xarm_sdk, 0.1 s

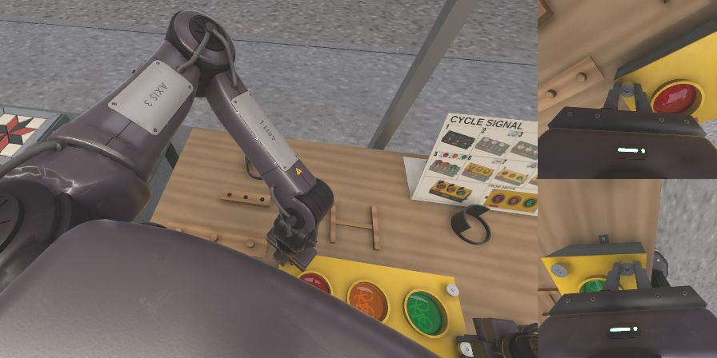R 279 -372 108, 0 0 -100, -93 -36 -1, 25. L 276 59 108, 0 0 -100, -23 -97 0, 25. Base. Camera 115 29 743, 47 25 -85, 47 -88 0
right.set_servo_cartesian([279.0, -371.8, 108.4, -179.7, 0.1, -68.8])
right.set_gripper_position(194)
left.set_servo_cartesian([276.5, 59.3, 108.4, -180.0, -0.3, -13.5])
left.set_gripper_position(194)
base.move(0.0, 0.0, 0.0)

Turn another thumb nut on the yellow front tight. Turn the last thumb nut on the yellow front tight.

right.set_servo_cartesian([279.5, -372.2, 109.5, -179.9, 0.6, -94.3])
right.set_gripper_position(148)
left.set_servo_cartesian([276.7, 60.2, 109.0, -179.7, 0.2, -38.5])
left.set_gripper_position(148)
